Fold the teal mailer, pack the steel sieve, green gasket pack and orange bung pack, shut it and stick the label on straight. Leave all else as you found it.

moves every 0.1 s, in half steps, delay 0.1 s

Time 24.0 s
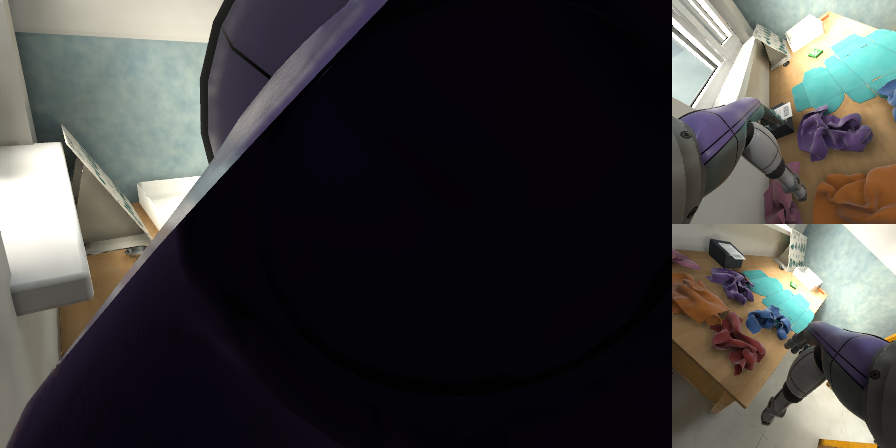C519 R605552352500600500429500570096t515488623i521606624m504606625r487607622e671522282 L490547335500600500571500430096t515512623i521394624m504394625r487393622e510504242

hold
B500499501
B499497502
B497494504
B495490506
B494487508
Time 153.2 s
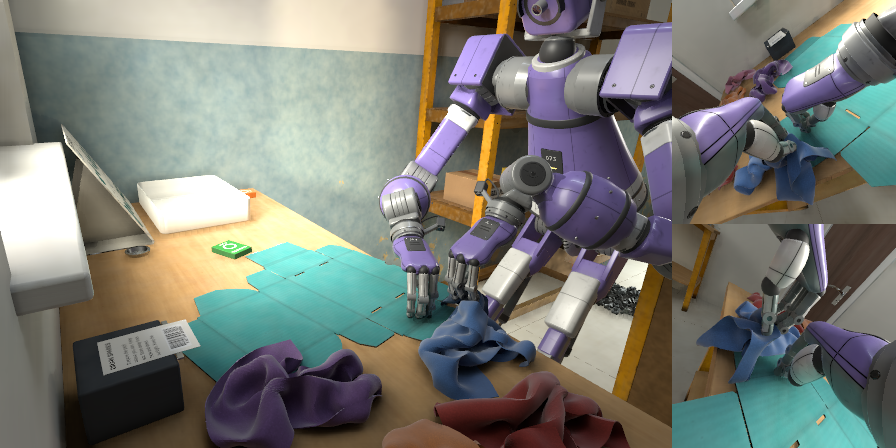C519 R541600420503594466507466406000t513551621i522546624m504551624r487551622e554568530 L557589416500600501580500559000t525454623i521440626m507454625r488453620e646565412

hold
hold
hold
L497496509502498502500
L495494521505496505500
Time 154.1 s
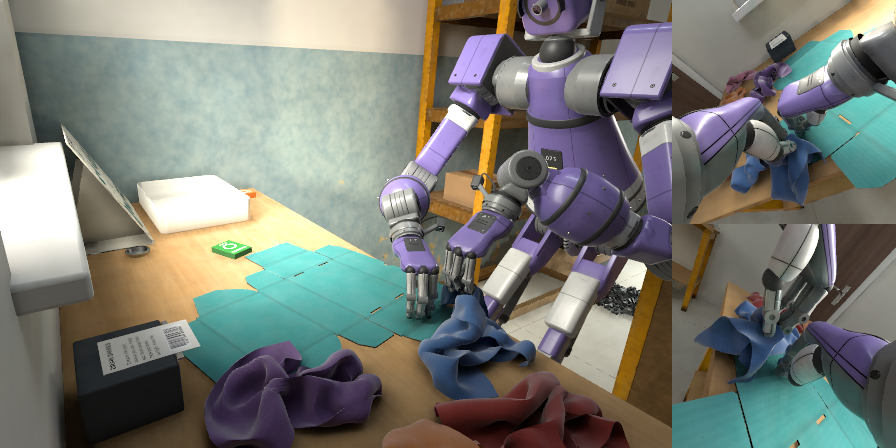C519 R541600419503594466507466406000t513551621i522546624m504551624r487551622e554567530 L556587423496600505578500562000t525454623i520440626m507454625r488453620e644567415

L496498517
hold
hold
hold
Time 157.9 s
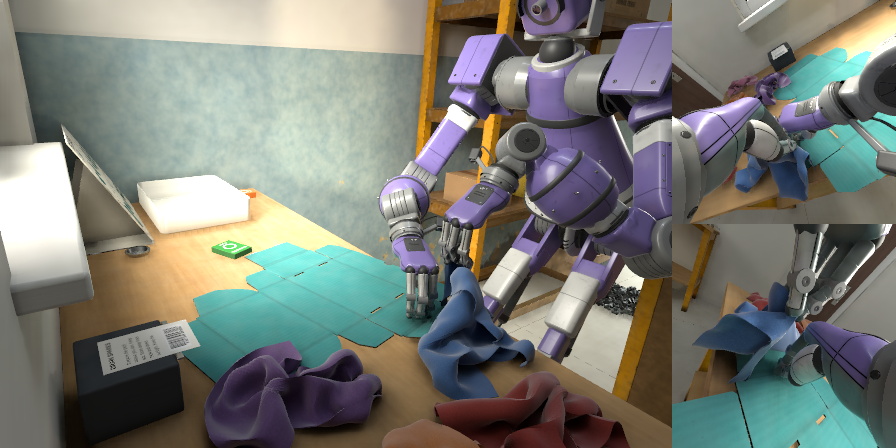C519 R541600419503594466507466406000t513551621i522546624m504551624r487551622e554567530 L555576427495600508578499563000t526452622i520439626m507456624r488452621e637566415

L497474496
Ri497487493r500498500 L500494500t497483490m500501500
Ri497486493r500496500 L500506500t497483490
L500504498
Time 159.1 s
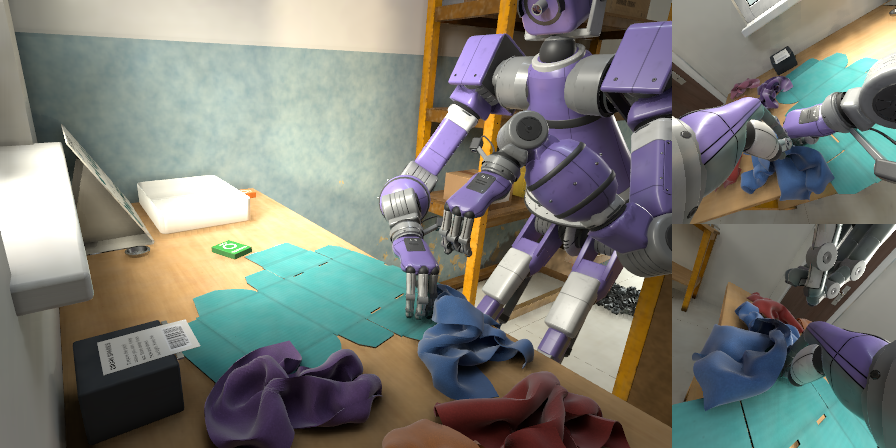C519 R542600420503594466507466406000t513551621i521546624m504551624r487547622e554568530 L555571427494600507578500563000t521447620i520440626m505458621r488453620e635565414

L506504461491500491500t494517504i501501499m499484504r499489501
L505506455493500493500t494515504i500504499m500488503r499492501e512484476
L504508449495500495500t495517503i500497500m500487502r500491501e520484475
L503512443t498507501i500499500m500496501r500496501e525486478
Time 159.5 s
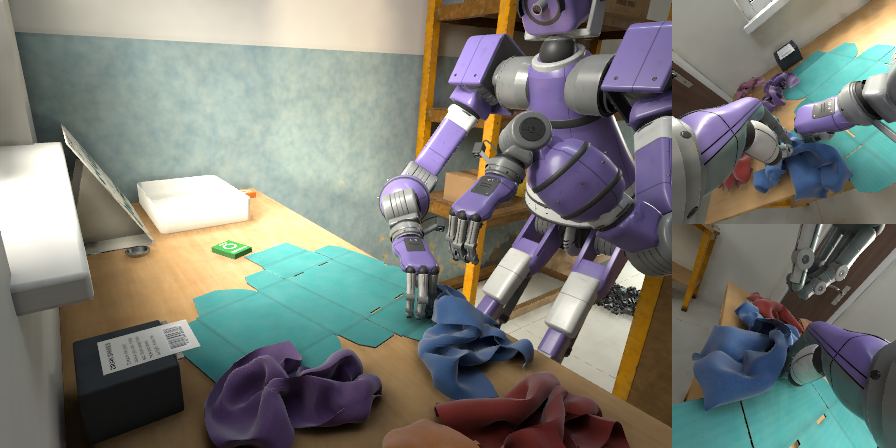C519 R542600420503594466507466406000t513551621i521546624m504551624r487547622e554567530 L557572418500600501578500563002t516461624i521442625m504444625r487443621e638561409

L501526429498496498500t499509500i500493500m500492500r500492500e535490480
L499542417500492500500t500502500i500498500m500498500r500498500
L500552431500494500500t500507500i500493500m500494500r500493500
L499558454500494500500t500510500i500490500m500490500r500490500
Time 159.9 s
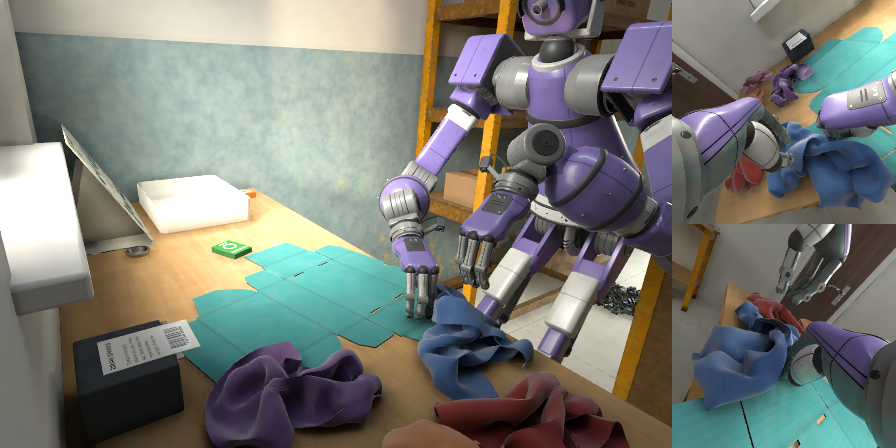C519 R542600420503594466507466406000t513551621i521546624m504551624r487547622e554567530 L558578403501600500575499566017t515469624i521437625m504437625r487437622e645560407

L498556476t500515500i500485500m500486500
L498552490t500517500i500483500m500483500r500487500
L500552498t500518500i500483500m500484500r500486501
L498550498t500512500m500488500r500486500
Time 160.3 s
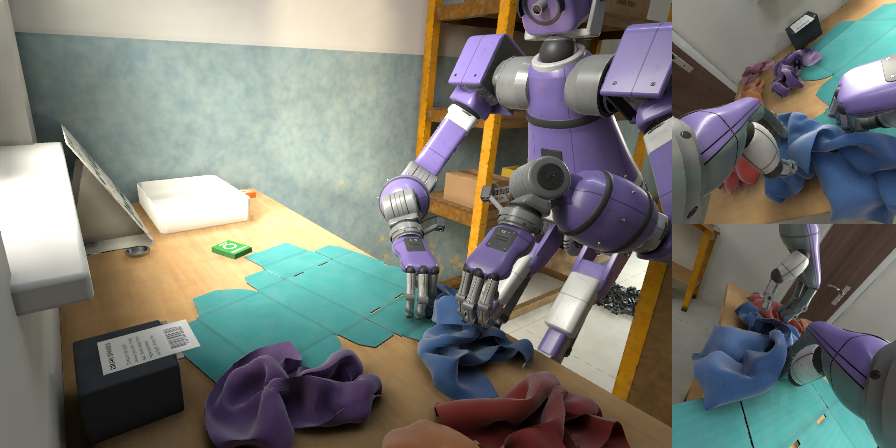C519 R542600420503594466507466406000t513551621i521546624m504551624r487547622e554568530 L558589399501600500574499567051t515486624i521420625m504420625r487423622e649562409

L498548498r500490500
L498544498r500495499
L498528498
hold
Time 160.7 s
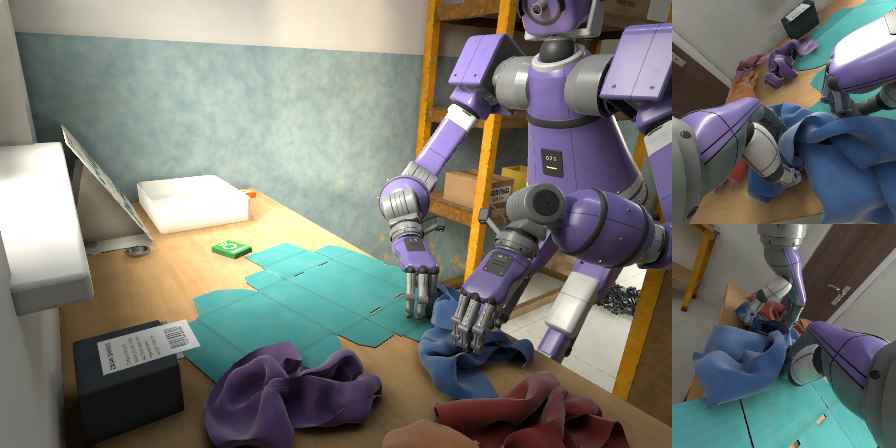C519 R542600420503594466507466406000t513551621i521546624m504551624r487547622e554568530 L558599399501600500574500567069t515495624i521411625m504411625r487411622e651564411

hold
Lt500497500i500503500m500503500r500503500
Lt500495500i500505500m500505500r500505500
Li500505500m500505500r500505500
Lt500495500i500506500m500505500r500505500
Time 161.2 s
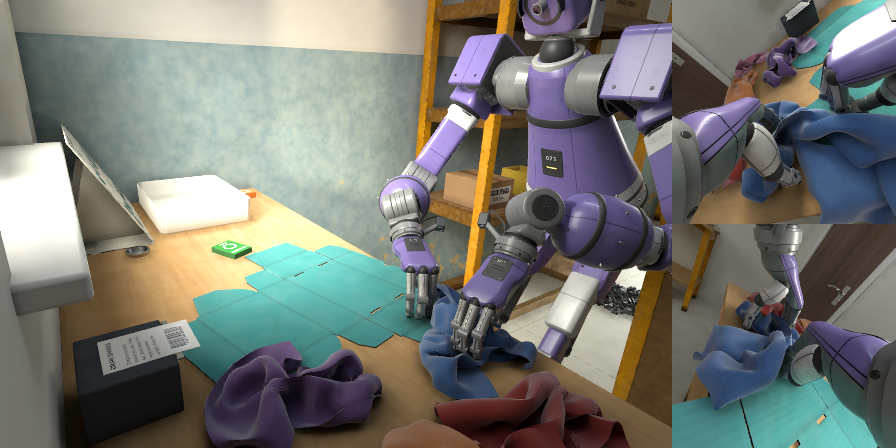C519 R542600420503594466507466406000t513551621i521546624m504551624r487547622e554568530 L558599399500600500574500567063t515492624i521413625m504414625r487414621e651564411

Lt500496500i500505500m500505500r500505500
Lt500496500i500505500m500505500r500505500
Lt500496500i501505500m500505500r500505500
Lt500496500i501505500m500505500r500505500
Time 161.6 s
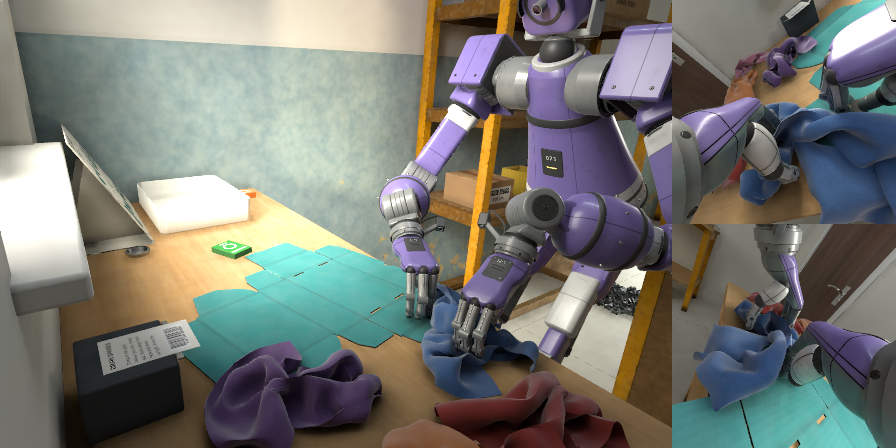C519 R542600420503594466507466406000t513551621i521546624m504551624r487547622e554568530 L559599399500600500574500567053t515487624i520418625m504420625r487420621e651564411

Lt500496500i500505500m500505500r500505500
Lt500496500i500505500m500505500r500505500
Lt500496500i500505500m500505500r500505500
Lt500496500i500505500m500505500r500505500
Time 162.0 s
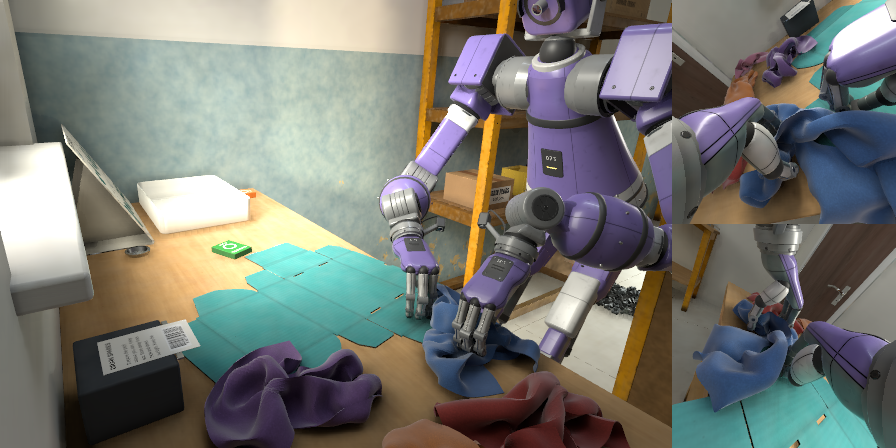C519 R542600420503594466507466406000t513551621i521546624m504551624r487547622e554568530 L559599399500600500574500567043t515483624i521423625m504426625r487426621e651564411

Lt500496500i500505500m500505500r500505500
Lt500496500i500505500m500505500r500505500
Lt500495500i500505500m500505500r500505500
Lt500495500i500505500m500505500r500505500
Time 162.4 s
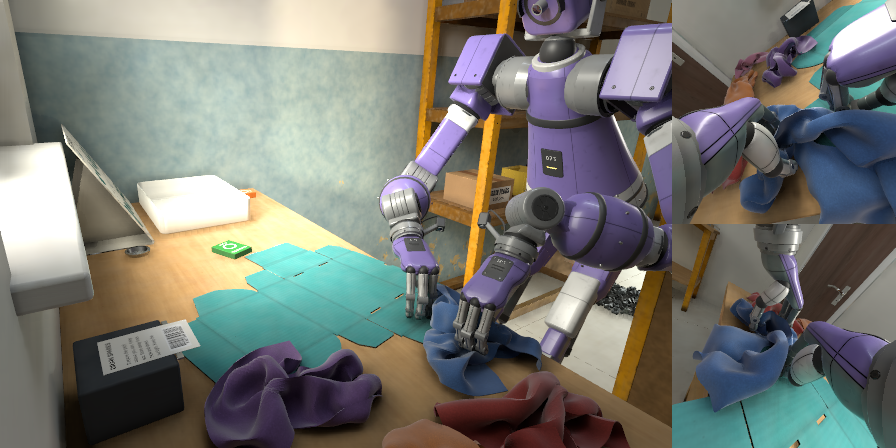C519 R542600420503594466507466406000t513551621i521546624m504551624r487547622e554568530 L558599399500600500574500567033t515478624i521429625m504432625r487432621e651564411

Lt500495500i500505500m500505500r500505500
Lt500495500i500505500m500506500r500505500
Lt500495500i500505500m500506500r500505500
Lt500495500i500506500m500506500r500505500
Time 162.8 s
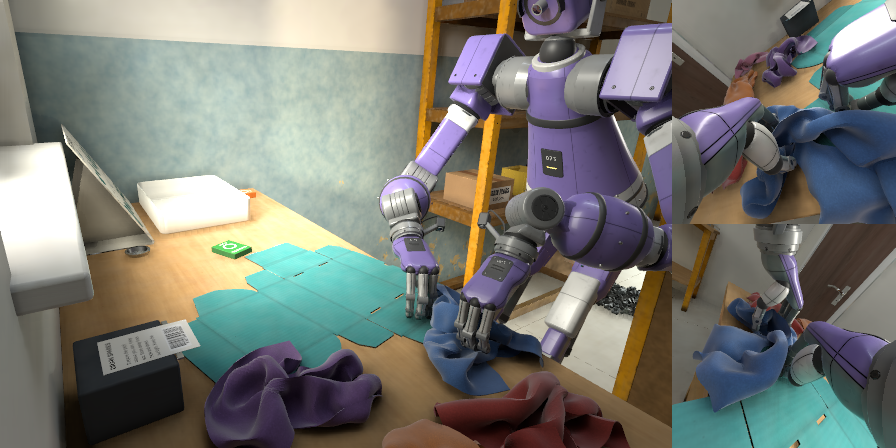C519 R542600420503594466507466406000t513551621i521546624m504551624r487547622e554568530 L558599399500600500574500567021t515472625i521434626m504438626r487438622e651564411

Lt500495500i500506500m500506500r500505500
Lt500495500i500506500m500506500r500505500
Lt500494500i500506500m500506500r500505500
Lt500494499i500507499m500506499r500505500
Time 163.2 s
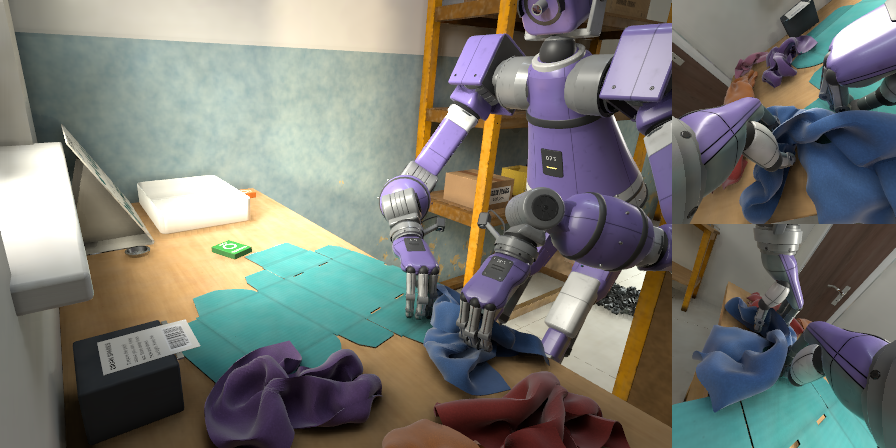C519 R542600420503594466507466406000t513551621i521546624m504551624r487547622e554568530 L558599399500600500574500567009t515467625i521441626m504446626r487445622e651564411

Lt500493499i500507499m500507499r500505500
Ri498487493r500504500 Lt500493499i500507499r500505500
Lt500497499i500507499r500505500
Li500508499m500502499
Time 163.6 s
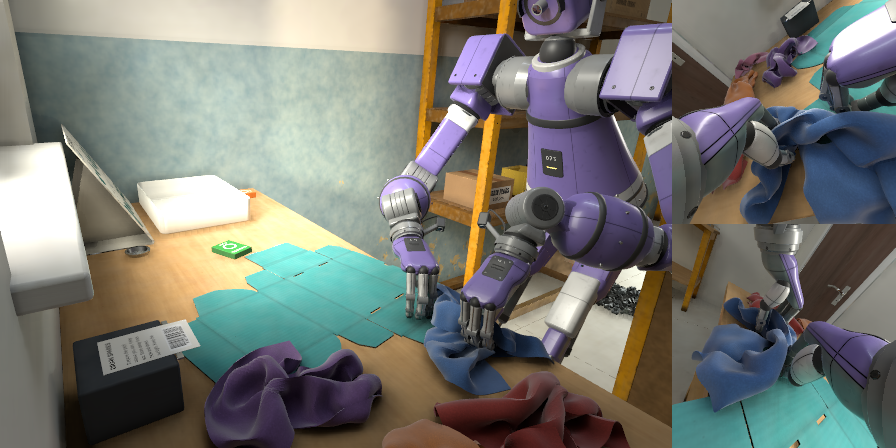C519 R542600420503594466507466406000t513551621i521546624m504551624r487549622e554568530 L558599399500600500574500567004t515466626i521445626m504449627r487451622e651564411

Lt501485496i499508497m501506497
Lt502473491i499513494m501508496
Lt504463484i498518491m501511494
L498506498t504463483m501512494
